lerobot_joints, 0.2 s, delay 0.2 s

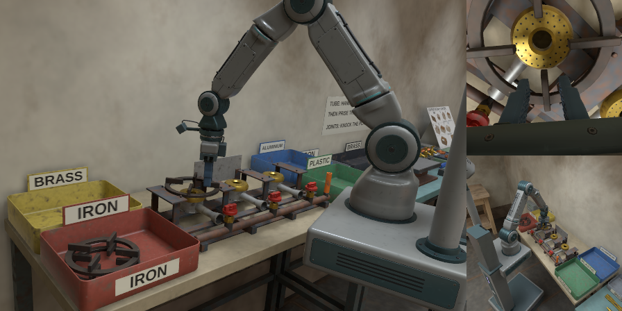R joints -5 33 -2 112 2 34 -25, 530 26 96, 0 -1 -100, 45 -89 1, 34. Torso joints 574. Base. Camera -29 960 470, 44 -86 -26, -87 -48 9
{"j1.pos": -5.1, "j2.pos": 33.5, "j3.pos": -2.2, "j4.pos": 112.1, "j5.pos": 1.6, "j6.pos": 34.4, "j7.pos": -25.0, "grip.pos": 30, "t1.pos": 574.0, "forward.pos": 0.0, "left.pos": 0.0, "turn_left.pos": 0.0}

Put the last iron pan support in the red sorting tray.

{"j1.pos": -5.0, "j2.pos": 34.5, "j3.pos": -2.1, "j4.pos": 112.2, "j5.pos": 1.6, "j6.pos": 33.1, "j7.pos": -25.0, "grip.pos": 30, "t1.pos": 574.1, "forward.pos": 0.0, "left.pos": 0.0, "turn_left.pos": 0.0}
